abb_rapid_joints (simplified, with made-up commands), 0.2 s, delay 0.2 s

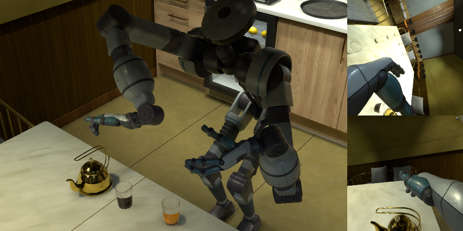R joints 160 19 -132 110 -104 103 13, 778 -176 955, 63 -27 -73, -21 -96 17, 0, tips 83 118 98, 33 97 128, 7 101 135. L joints 66 29 18 117 72 -77 95, 744 303 1132, 31 -94 11, -89 -25 38, 119, tips 21 13 152, 30 -130 154, 6 -130 154. Torso joints 285. Camera 1731 1066 2050, -63 -56 -54, -65 76 -2
T_ROB_R: MoveAbsJ [159.6,18.8,-132.5,110.0,-104.1,103.2,13.3], v10, fine, tool0;
T_ROB_R: g_MoveTo 0.0;
T_ROB_R: Set_thumb [83.1,117.6,98.5];
T_ROB_R: Set_index [33.3,97.4,128.1];
T_ROB_R: Set_middle [6.6,101.5,135.5];
T_ROB_L: MoveAbsJ [66.5,28.8,17.9,117.3,72.3,-77.1,94.6], v10, fine, tool0;
T_ROB_L: g_MoveTo 119.0;
T_ROB_L: Set_thumb [21.4,13.5,151.9];
T_ROB_L: Set_index [29.9,-129.6,153.6];
T_ROB_L: Set_middle [5.8,-130.1,154.5];
Set_torso [285.3];

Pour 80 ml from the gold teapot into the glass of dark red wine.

T_ROB_R: MoveAbsJ [154.4,17.6,-134.6,107.2,-108.1,101.1,15.3], v200, fine, tool0;
T_ROB_R: Set_thumb [84.1,117.6,98.5];
T_ROB_R: Set_index [33.1,93.5,126.6];
T_ROB_R: Set_middle [6.6,97.0,134.4];
